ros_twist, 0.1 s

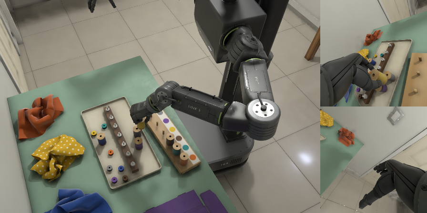R 494 -281 248, 0 0 -100, 100 0 0, 81, tips 13 -10 103, 18 89 104, 3 90 105, -11 90 102, -24 88 86. L 472 258 126, 1 0 -100, -93 37 -1, 15, tips 13 -19 104, 12 -56 105, 5 -37 54, -8 -34 48, -18 -34 43. Base. Camera 594 910 1065, -18 -58 -79, -96 29 0

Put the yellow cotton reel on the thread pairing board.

right_twist: {linear: {x: 0.000, y: 0.000, z: 0.000}, angular: {x: 0.00, y: 0.00, z: 0.00}}
right_gripper: {position: 0.081}
right_thumb: {thumb_x: 0.000, thumb_y: 0.000, thumb_z: 0.000}
right_index: {index_x: 0.000, index_y: 0.000, index_z: 0.000}
right_middle: {middle_x: 0.000, middle_y: 0.000, middle_z: 0.000}
right_ring: {ring_x: 0.000, ring_y: 0.000, ring_z: 0.000}
right_little: {little_x: 0.000, little_y: 0.000, little_z: 0.000}
left_twist: {linear: {x: -0.169, y: 0.036, z: -0.031}, angular: {x: 0.02, y: 0.03, z: -0.26}}
left_gripper: {position: 0.001}
left_thumb: {thumb_x: 0.000, thumb_y: 0.000, thumb_z: 0.000}
left_index: {index_x: 0.000, index_y: 0.000, index_z: 0.000}
left_middle: {middle_x: 0.000, middle_y: 0.000, middle_z: 0.000}
left_ring: {ring_x: 0.000, ring_y: 0.000, ring_z: 0.000}
left_little: {little_x: 0.000, little_y: 0.000, little_z: 0.000}
cmd_vel: {linear: {x: 0.000, y: 0.000}, angular: {z: 0.00}}
